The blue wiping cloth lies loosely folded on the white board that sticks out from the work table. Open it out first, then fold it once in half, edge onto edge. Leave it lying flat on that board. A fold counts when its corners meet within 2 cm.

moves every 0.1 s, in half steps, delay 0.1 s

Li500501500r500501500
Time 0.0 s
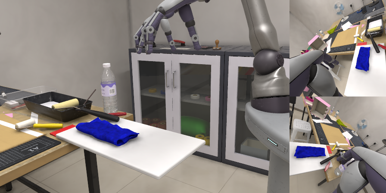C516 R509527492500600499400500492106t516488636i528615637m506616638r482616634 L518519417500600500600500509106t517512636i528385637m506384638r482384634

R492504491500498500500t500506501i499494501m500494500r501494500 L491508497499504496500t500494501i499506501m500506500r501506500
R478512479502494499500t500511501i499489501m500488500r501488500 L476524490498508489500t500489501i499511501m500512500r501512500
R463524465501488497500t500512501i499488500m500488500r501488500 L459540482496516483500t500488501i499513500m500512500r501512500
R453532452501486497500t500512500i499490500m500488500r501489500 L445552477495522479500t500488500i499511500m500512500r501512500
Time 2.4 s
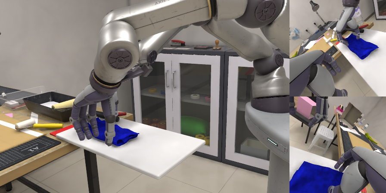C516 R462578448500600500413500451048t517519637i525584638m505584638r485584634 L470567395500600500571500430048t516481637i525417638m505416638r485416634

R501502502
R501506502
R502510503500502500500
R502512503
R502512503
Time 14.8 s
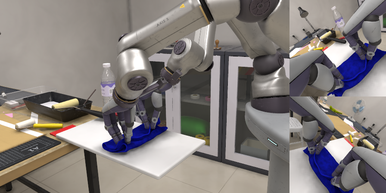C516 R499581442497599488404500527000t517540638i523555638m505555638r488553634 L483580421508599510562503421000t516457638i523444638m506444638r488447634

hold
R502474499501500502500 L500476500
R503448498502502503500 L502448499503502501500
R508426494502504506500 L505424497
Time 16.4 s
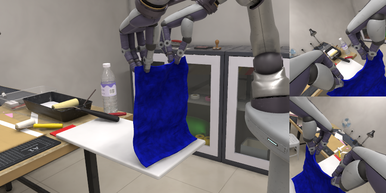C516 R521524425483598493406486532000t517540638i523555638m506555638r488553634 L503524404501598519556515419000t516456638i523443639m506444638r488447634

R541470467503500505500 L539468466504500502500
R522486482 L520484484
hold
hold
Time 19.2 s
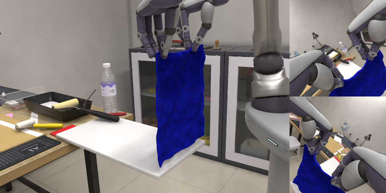C516 R528518419480598495407483532000t517540638i523555638m506555638r488553634 L510518398500598521556518419000t516456638i523443639m505444638r488448634

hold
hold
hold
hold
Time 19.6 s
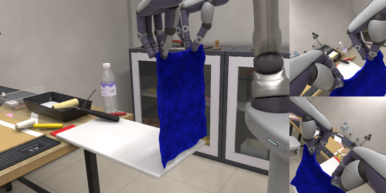C516 R528518419480598495407483532000t517540638i523555638m506555638r488553634 L510518398500598521556518419000t516456638i523443639m505444638r488448634

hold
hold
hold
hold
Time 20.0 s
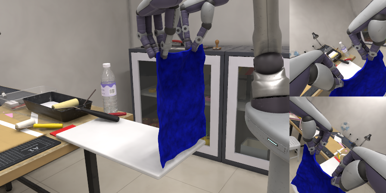C516 R528518419480598495407483532000t517540638i523555638m506555638r488553634 L510518398500598521556518419000t516456638i523443639m505444638r488448634

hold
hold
R498518504 L498516504
R494540509 L494534509
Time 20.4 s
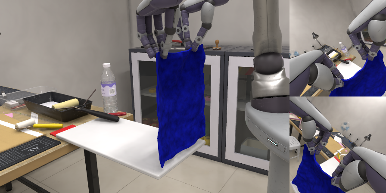C516 R528519419480598495407483532000t517540638i523555638m505555638r488553634 L510519398500598521556518419000t516456638i523443639m506444638r488448634

R484556516 L487552516499500498500
R477566523 L480562524499498498500
R466568531 L467566530499498498500
R457566537499500498500 L457566537
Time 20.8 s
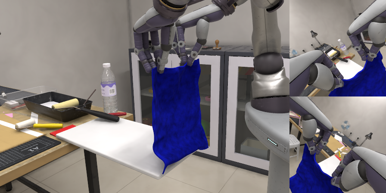C516 R524532423480598495407483532000t517540638i523555638m506555638r488553634 L506531402501598521557517419000t516456638i523443639m505444638r488448634

R450562540 L450564540497500499500
R450558540498500497500 L450560540
R448560541498500497500 L448560541496502498500
R450558540499500496500 L450560540496502498500
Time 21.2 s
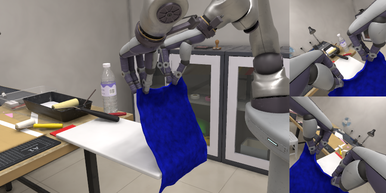C516 R513545432482598494407485532000t517540638i523555638m505555638r488553634 L496545411502598519556515419000t516456638i523443639m505444638r488448634

R448560541498502494500 L449562542496502498500
R450560540498502494500 L451562541496502498500
R450560540497500495500 L451562541495500496500
R450560540497500495500 L451560541493500497500
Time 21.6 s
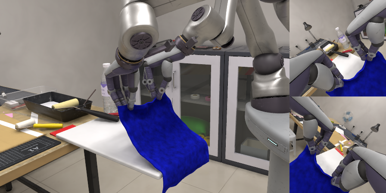C516 R502559441486599493406490533000t517540638i523555638m506555638r488553634 L485558420505599516555510417000t516456638i523443639m506444638r488448634

R448560541498502494500 L450560544493500497500
R450556540498502494500 L450560540493500497500
R451554538498502494500 L452558540493500497500
R458548534497502495500 L457550537496500498500
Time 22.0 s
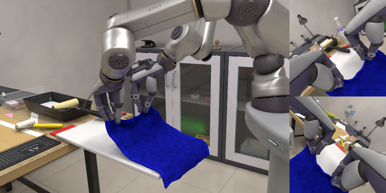C516 R491572450491599491406495534000t517540638i523555638m505555638r488553634 L474571429508599511555504417000t516456638i523443639m506444638r488448634

R459548533497502495500 L458550534496502498500
R459544533498502497500 L459548536496502498500
R465538527498502497500 L464540529497502499500
R473526521499502498500 L473530521497502499500
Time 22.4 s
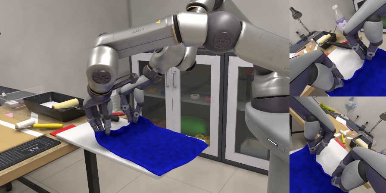C516 R484581456495599489406499535000t517540638i523555638m506555638r488553634 L466581436510599508555501416000t516456638i523443639m506444638r488448634

R485514510 L485516510
L495508506
R500500500
hold
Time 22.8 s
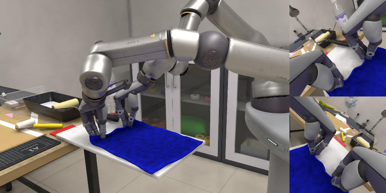C516 R480585459495599489407500536000t517540638i523555638m505555638r488553634 L462585439511599506554500416000t516456638i523443639m506444638r488448634

hold
L500500500
L500500500500498500500
R492496503500490500500 L499496496500488500500
R482494505500478500500 L499492491500478500500
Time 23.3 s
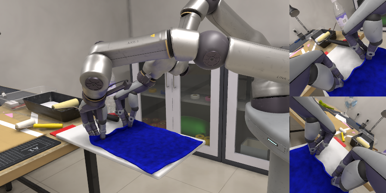C516 R480585459495599489406500535000t517540638i523555638m506555638r488553634 L462585439510599507555500417000t516456638i523443639m505444638r488448634

R485494506500482500500 L498492494501484502500
R494498502 L499496498501494502500
L500500500
hold
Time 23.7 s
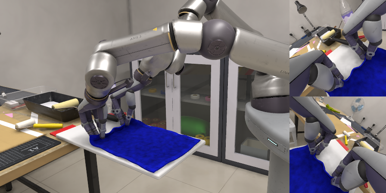C516 R478584460497599489403500525000t517540638i523555638m506555638r488553634 L462584438509599508563501422000t516456638i523443639m505444638r488448634

hold
Rt502523492
Rt501515494i500494497m500499498r500505500 Lt502486494i499508497m500500498r500495500
Rt500499498i501509501m500511500r499514501 Lt501504498i501493500m500489499r499487501
Rt499487499i502520500m500524502r498525502 Lt500516499i502483500m500480501r498478500
Rt500484500i502520500m500520500r498517500 Lt500520500i502480499m500484500
